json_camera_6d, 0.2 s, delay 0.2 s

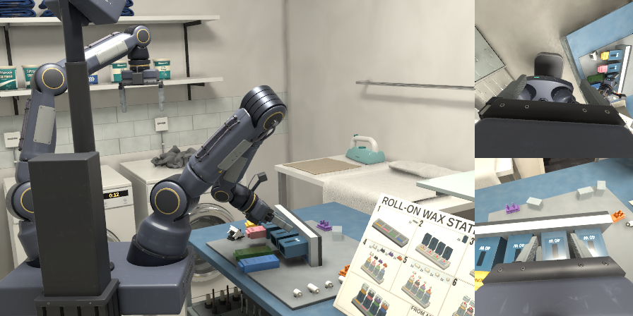R 140 200 1598, 80 52 29, 23 18 -96, 66. L -302 -160 1692, 4 98 20, 100 -3 -7, 110. Base. Camera 622, -4 -98 -20
{"right": {"position": [0.140, 0.200, 1.598], "rotation": [0.547, -0.836, -0.028, 0.232, 0.184, -0.955], "gripper": 0.066}, "left": {"position": [-0.302, -0.160, 1.692], "rotation": [0.063, -0.198, 0.978, 0.997, -0.028, -0.070], "gripper": 0.110}, "base": [0.000, 0.000, 0.000]}

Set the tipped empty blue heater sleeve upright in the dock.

{"right": {"position": [0.142, 0.228, 1.603], "rotation": [0.545, -0.838, -0.027, 0.232, 0.182, -0.956], "gripper": 0.066}, "left": {"position": [-0.302, -0.160, 1.692], "rotation": [0.063, -0.199, 0.978, 0.997, -0.029, -0.070], "gripper": 0.110}, "base": [0.000, 0.000, 0.000]}
